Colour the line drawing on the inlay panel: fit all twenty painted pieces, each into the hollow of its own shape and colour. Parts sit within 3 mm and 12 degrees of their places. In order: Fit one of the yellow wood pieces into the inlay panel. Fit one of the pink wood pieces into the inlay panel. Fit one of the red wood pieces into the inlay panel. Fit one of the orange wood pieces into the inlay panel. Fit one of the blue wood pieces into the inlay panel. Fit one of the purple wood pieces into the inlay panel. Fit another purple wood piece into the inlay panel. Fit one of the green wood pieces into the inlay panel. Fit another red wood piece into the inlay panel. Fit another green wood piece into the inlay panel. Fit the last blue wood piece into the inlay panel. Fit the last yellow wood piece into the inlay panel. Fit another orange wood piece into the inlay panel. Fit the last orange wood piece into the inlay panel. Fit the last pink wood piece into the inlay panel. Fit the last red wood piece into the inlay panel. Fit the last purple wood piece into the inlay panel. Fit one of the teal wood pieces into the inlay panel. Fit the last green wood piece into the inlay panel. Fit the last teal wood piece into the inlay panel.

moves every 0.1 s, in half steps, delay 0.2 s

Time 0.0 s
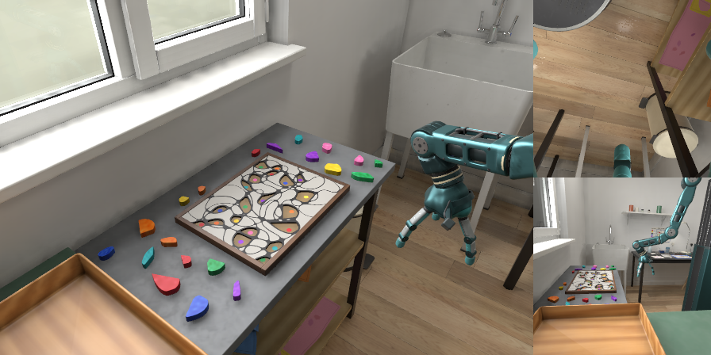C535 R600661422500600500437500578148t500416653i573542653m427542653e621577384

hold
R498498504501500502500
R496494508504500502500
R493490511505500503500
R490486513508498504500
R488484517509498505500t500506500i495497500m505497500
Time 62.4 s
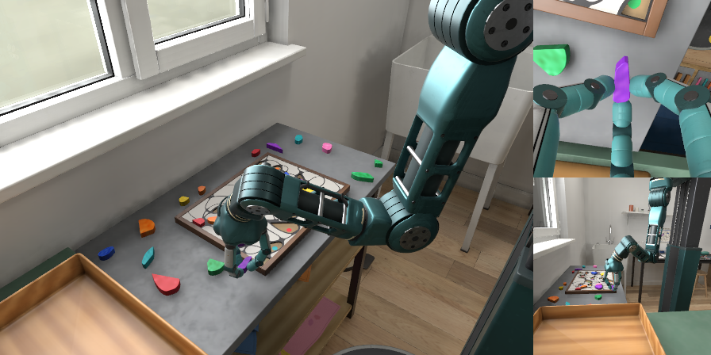C535 R491649393500600499552499414015t500484653i514508653m487507652e562614385

R485494565504582515500
R467488577507574522500
R454482587508566529500
R454480593508562532500i496496498m502499499
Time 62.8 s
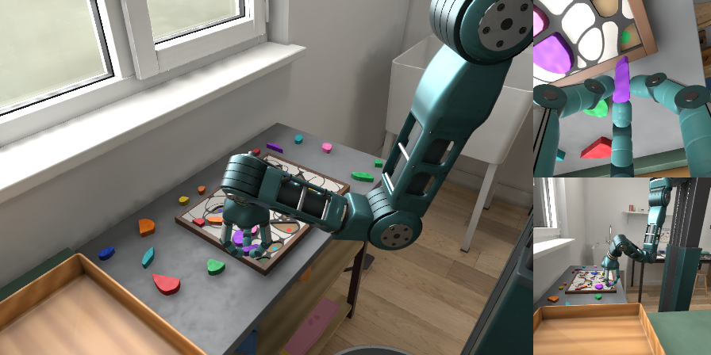C535 R491648404494600501491500400015t500484653i514508653m487507652e555613386

R459478596506562533500t500504498i496496498
R466482599501564537500i496496497
R470488598497568541500i496496498
R475492594492570542500i496496498
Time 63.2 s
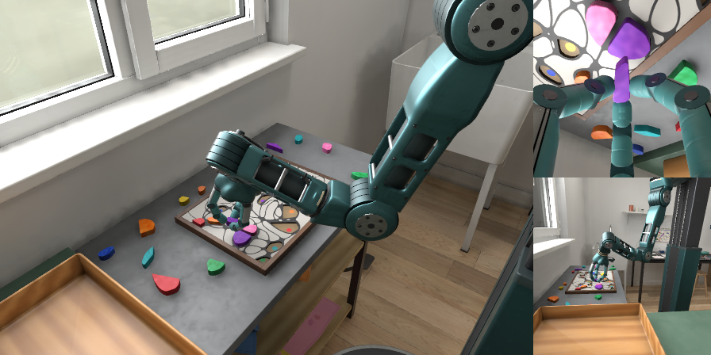C535 R481644424475596513447497416015t500484653i514508653m487507652e547611390

R478492589488572546500i496496498
R481490579484572548500i496496498
R483488569480570549500i496496498
R488486558476568547500i496496497
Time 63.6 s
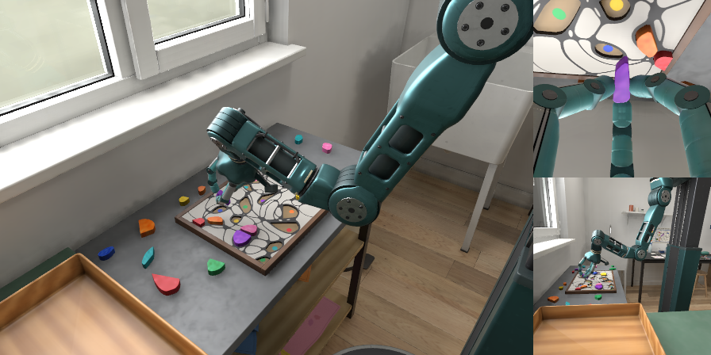C535 R475642444456586525417471453015t500484652i514508653m487507652e543609397

R490488549472568545500i496496497
R494492541467568542500i496496498
R498496532463568540500i496496498
R505498526459568535500i496496498
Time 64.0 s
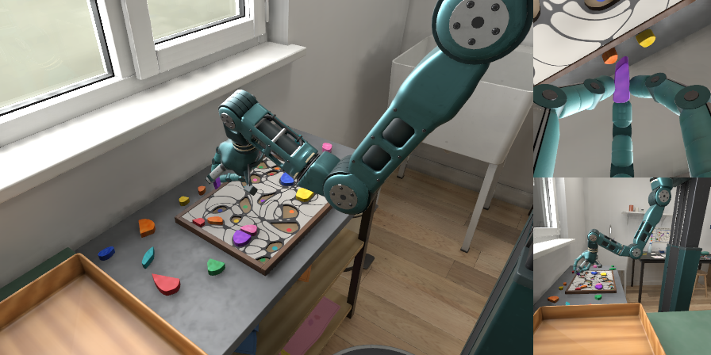C535 R472639457444574537421439504015t500484652i514508652m487507652e543607404

R513500520456568532500i496496498
R521502517453568527500i496496498
R527506512451568521500i496496498m501499499
R534508511448568518500i496496498
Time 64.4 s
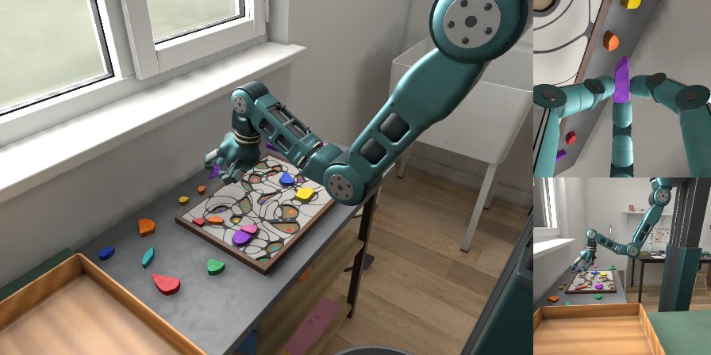C535 R472638463446572544454431556015t500484652i514508652m487507652e544607408

R544512511447568514500i496496498
R557512511447570507500i496496498
R567512511448570503500i496496498
R577512510450570498500i496496498
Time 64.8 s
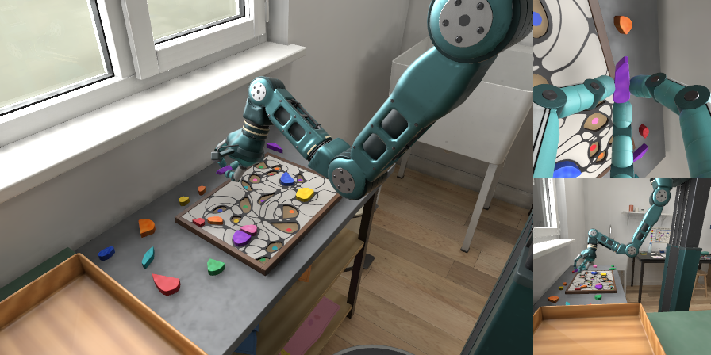C535 R480640466457581540500456590015t500484652i514508652m487508652e547606412

R586514509451570493500i496496498
R593520505454570488500i496496498
R600526497458568482500i496496498
R602526491463568479500i496496498
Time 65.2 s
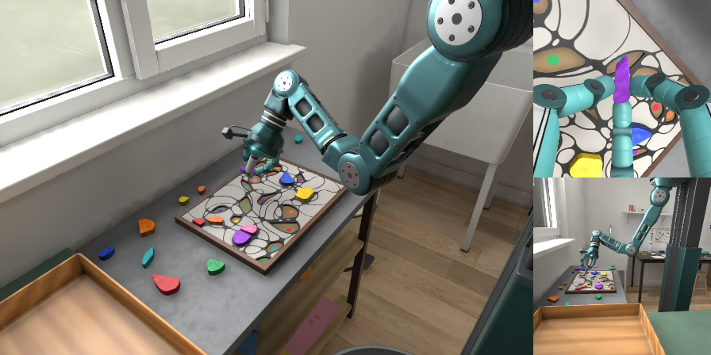C535 R496643468475594525547489587015t500484652i514508653m487508652e552607415

R597520490464572477500i496496498
R567512508476578486500i496496498
R537506534492584493500i496496498
R522506547500584497500i496496498
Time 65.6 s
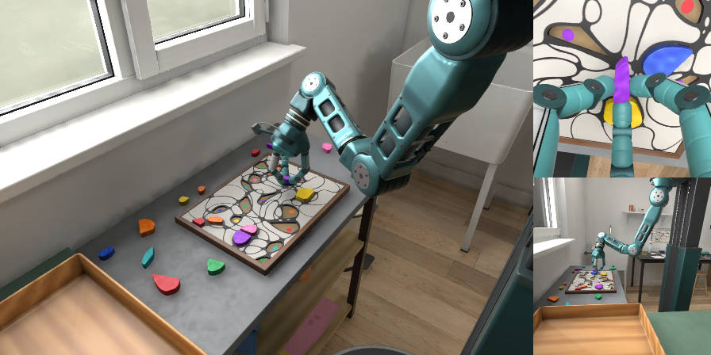C535 R518648466496600503584501554015t500484652i514508653m487508652e559608415

R519510544500580497500i496496498
R517516538500570500500i496496498
R512520531503556500500i496496497
R507522522503538500500i496496497
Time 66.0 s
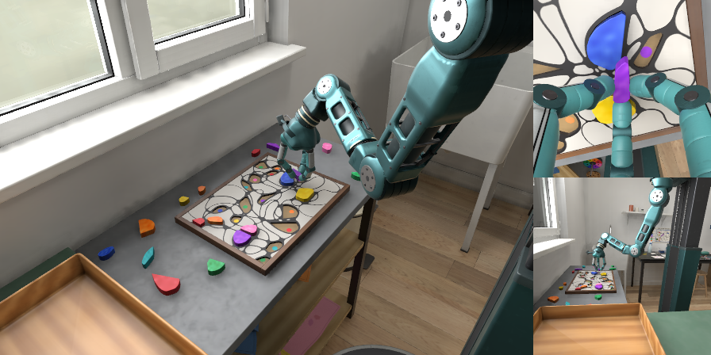C535 R524650474500600499600500496015t500484652i514508653m487508652e562609413

R504520512502522499500i496496498
R504512505502510499500i496496498
Ri496496498
R500500500i496496498
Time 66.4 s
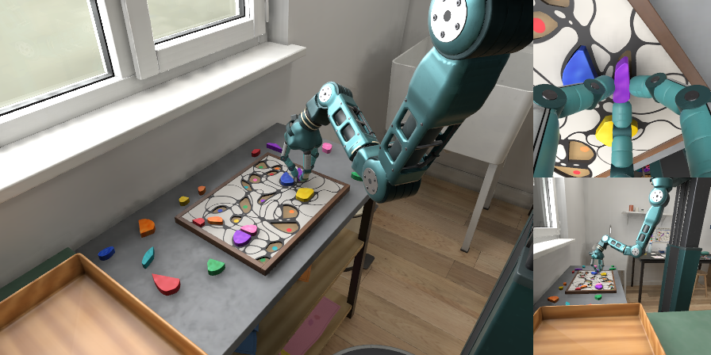C535 R526654479500600499594500466015t500484652i514508652m487508652e563610412

Ri496496498
Ri496496498
R498502501i496496498
R498504501500502500500i496496498
R498506501i496496498
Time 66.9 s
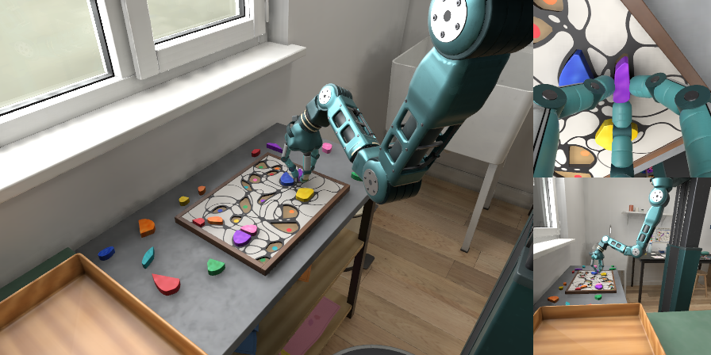C535 R527655479500600500594500465015t500484652i514508652m487508652e563610411

R500506500i496496498
R500506500i496496498
R500504500i496496498
Ri496496498
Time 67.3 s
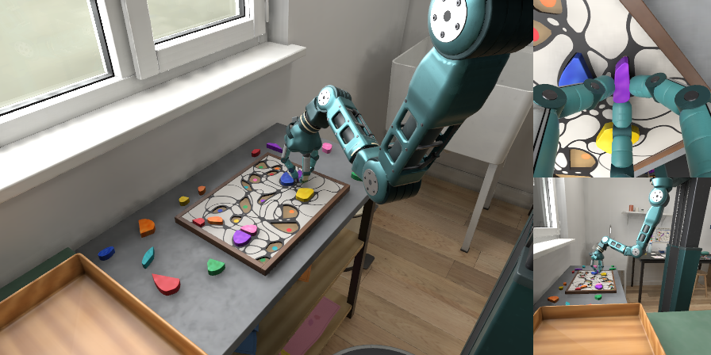C535 R526656479500600500593500464015t500484652i514508652m487508652e563610411

Ri496496498
Ri496496498
Ri496496498
Rt500503499i497497499m501499500
Rt500501500i499499500m501500500
Rt500499500i501500500m499500500
Rt500499500i501501500m499501500
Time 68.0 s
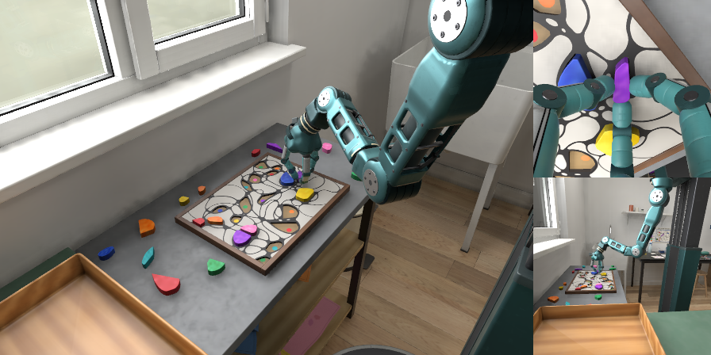C535 R526657479500600500593500464015t500484653i514508653m487508652e563610411

R500502500t500498500i502501500m498501500
Rt500498500i502501500m498501500
Ri502501500
Rt500498500i502501500
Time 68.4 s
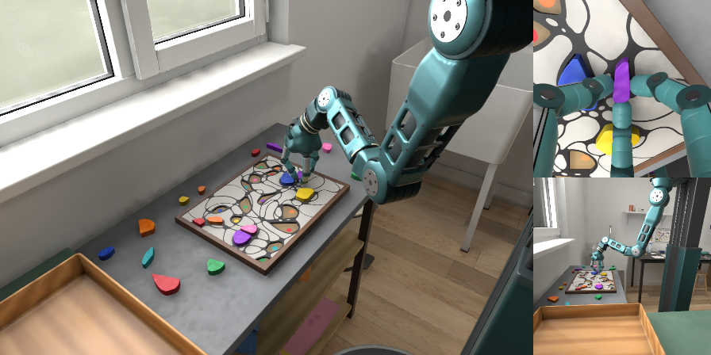C535 R526657479500600500593500464018t500483653i515509653m485508652e563610411

Rt500498500i502501500
Rt500498500i502501500
Rt500498500i502501500
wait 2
R504476502
R515454506
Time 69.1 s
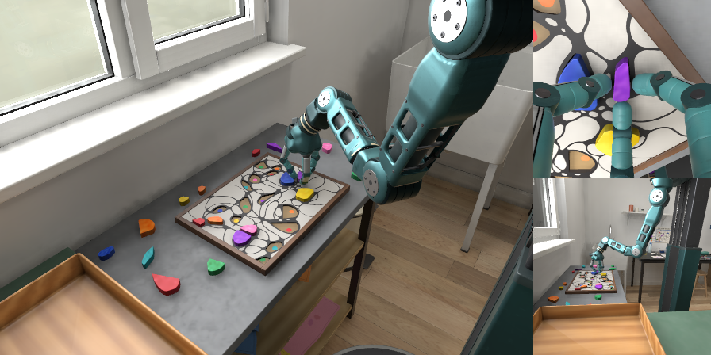C535 R526657479500600500593500464022t500480652i517510652m484509652e563610411

R549458520m499500500
R583478534498498501500m498501500
R602492542500496500500m498501500
R606498544499496498500m498501500
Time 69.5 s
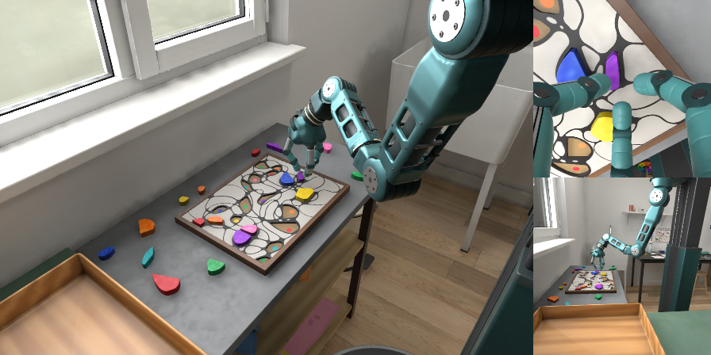C535 R531650481500600500593500464023t500479652i518510652m484509652e564610413

R606500544499496498500
R605498542500496500500
R605500542500494500500
R605502542502494499500
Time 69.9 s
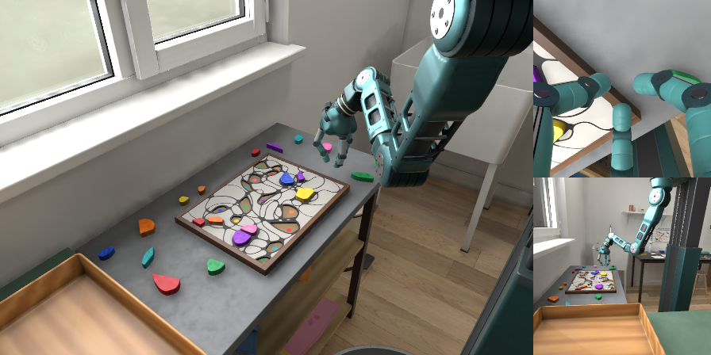C535 R553649490500600499594500467025t500479652i518510652m482510652e570607420

R601506540500492497500
R591512538499492498500
R572522530500494500500
R549528520502496499500
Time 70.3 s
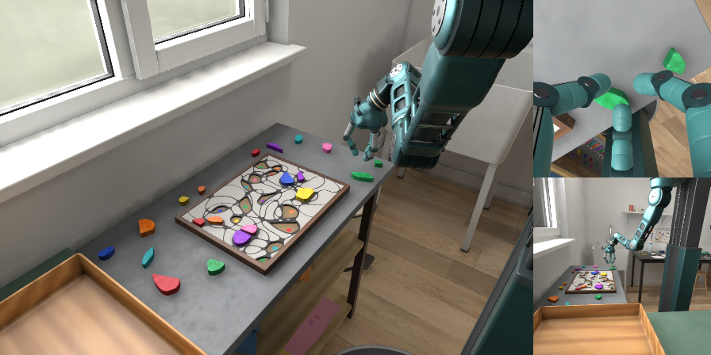C535 R575650499500600500596500471025t500479652i518510652m482510652e579602430

R525520509
hold
hold
hold
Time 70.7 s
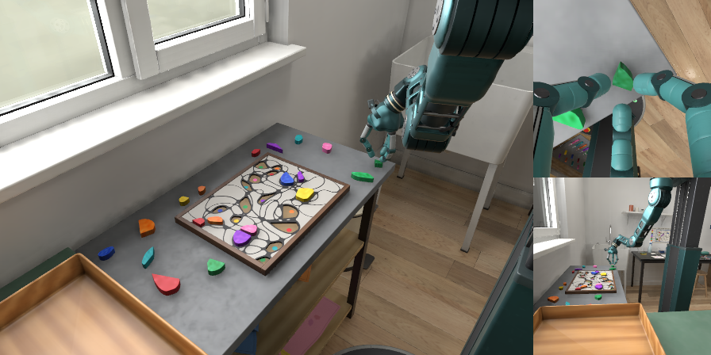C535 R586655504500600500597500474025t500479652i518510652m482510652e585597436

R499512498
R500524500
R500526500
R500520500t500502500i498499500m502499500
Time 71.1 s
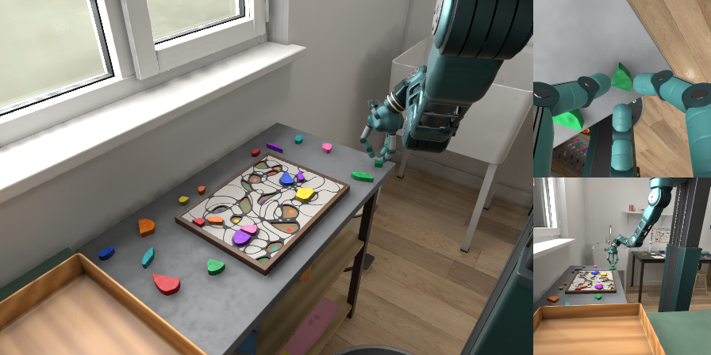C535 R586655504500600500597500474025t500479652i518510652m482510652e585597436

R500514500t500503499i497498499m503498499
R500510500t500502500i499499500m501499500
Rt500502499i497498499m503499499
Rt500502499i497498499m503498499
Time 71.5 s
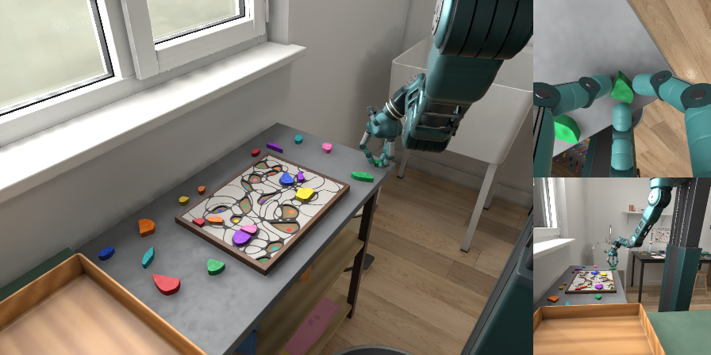C535 R586660503500600500597500474022t500481652i517510652m483510652e585597436

Rt500501500i499499500m501500500
Rt500502500i498499499m502499499
hold
Ri497498499m503498499
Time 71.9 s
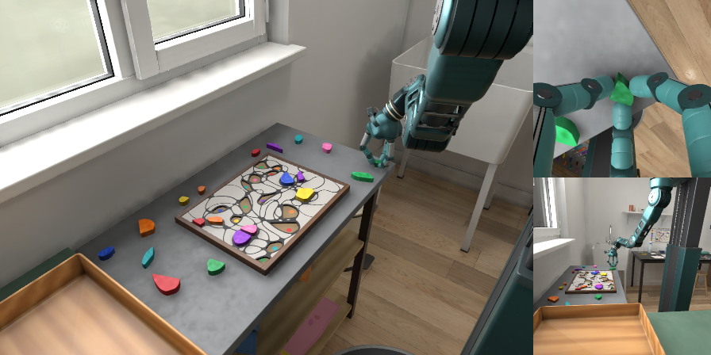C535 R586661504500600500597500474018t500483651i514508652m485508651e585597436

hold
Rt500502499
hold
R499496498m502499499
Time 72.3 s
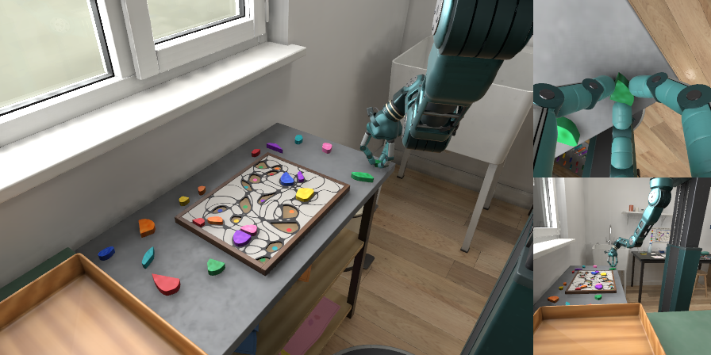C535 R586661504500600500597500474016t500484652i514508652m486508651e585597436

R499474498
R493454495
R475450471500498500500
R451460444498496501500
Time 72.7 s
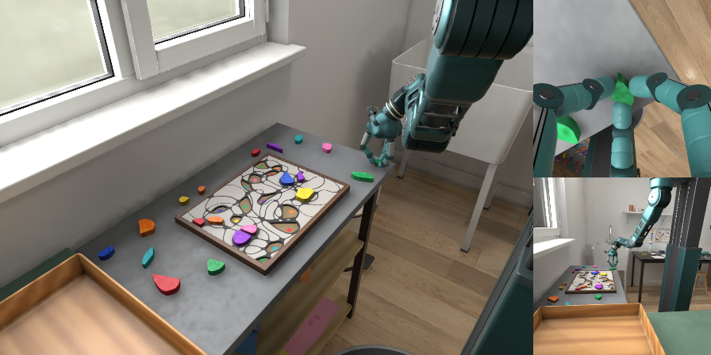C535 R586659503500600500597500474016t500484652i514508652m486508651e585597435

R437476427498494501500
R430488421500492500500
R427496417499490498500
R430498418497488500500
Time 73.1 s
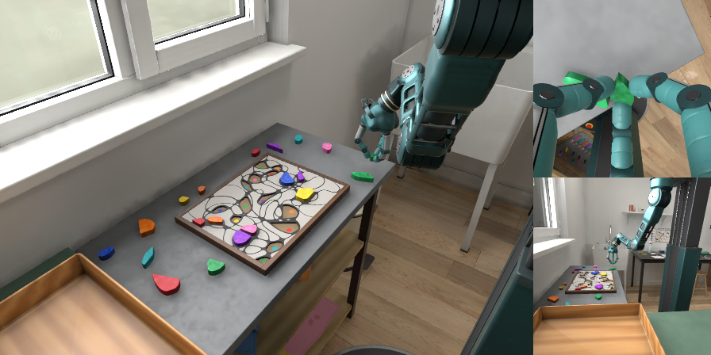C535 R578650494500600500597500477016t500484652i514508652m486508651e580604426

R430500418498486501500
R428502419498484501500
R428502419498482501500
R430500421498480501500
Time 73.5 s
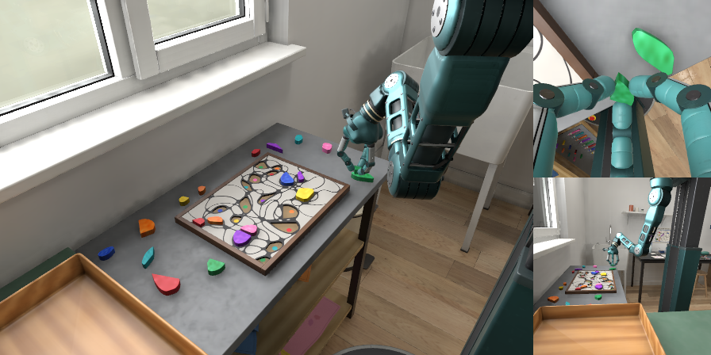C535 R563649476500600500599500485016t500484652i514508652m486508651e573611411

R431500419498478501500
R431500419498476501500
R430500421498472501500
R430500421498470501500
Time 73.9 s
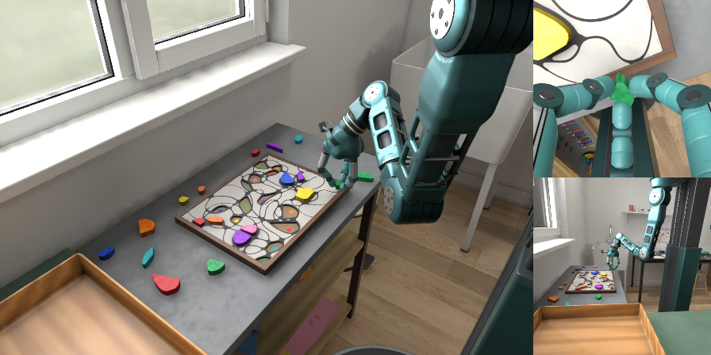C535 R548649459500600500600500500016t500484652i514508652m486508651e570614397

R428500419498468501500
R430500421500466503500
R430500421500464503500
R430500421498464501500
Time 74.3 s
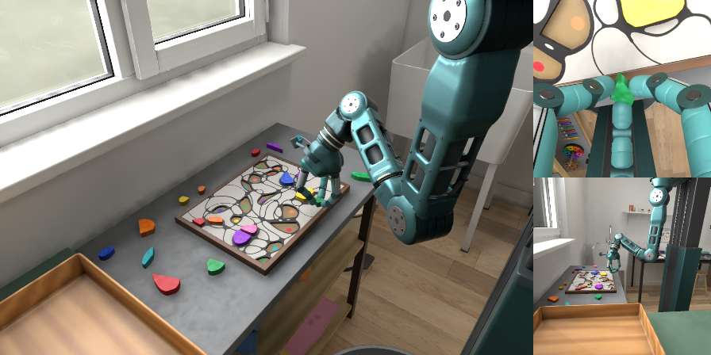C535 R533649442501600500598499521016t500484652i514508652m486508651e570614388

R428500419498464501500
R428500419498464501500
R431504422498466501500
R433508428498468501500
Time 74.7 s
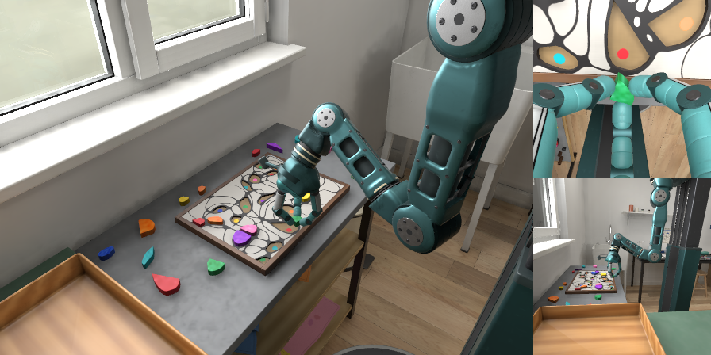C535 R518649425501600500589499546016t500484652i514508652m486508651e572614385

R443516441498474504500
R456522454498482504500
R471524470498490501500
R485520484498494501500
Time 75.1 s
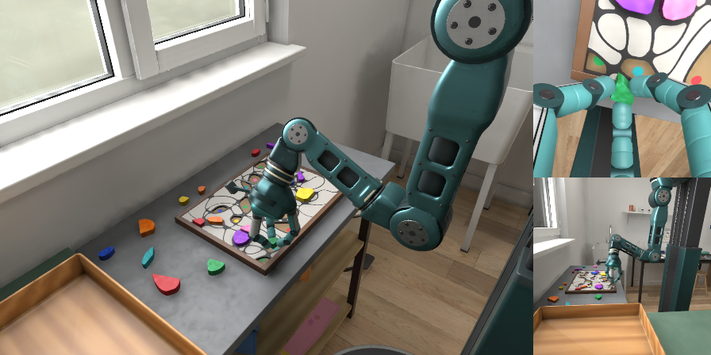C535 R505651409501600500576499565016t500484652i514508652m486508651e570614386

R493512495
R499504498
hold
hold
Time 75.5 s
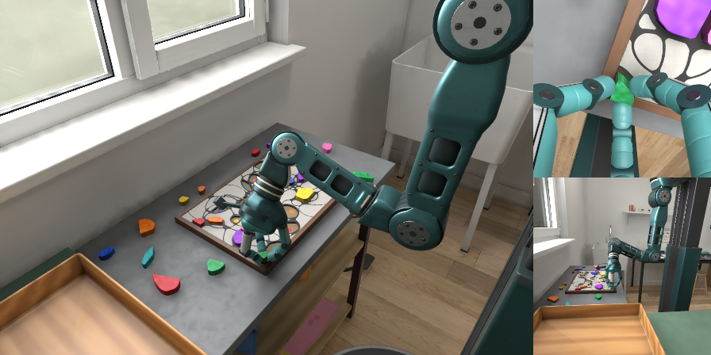C535 R501655405500600500572500569016t500484652i514508652m486508651e569614387

hold
R500502503500502500500
R500504503
R500504500
R500504500
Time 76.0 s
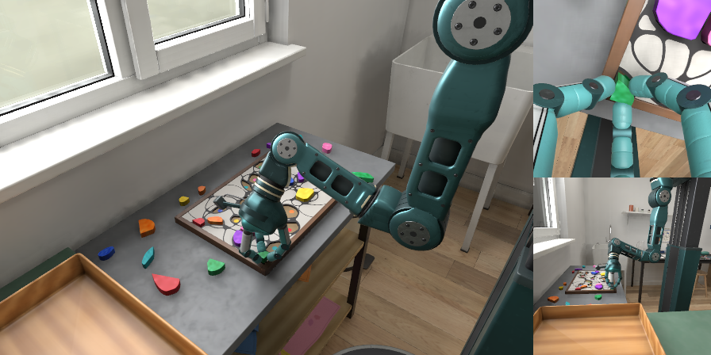C535 R501655405500600499573500569016t500484652i514508652m486508651e570614387

R500504500
hold
hold
hold
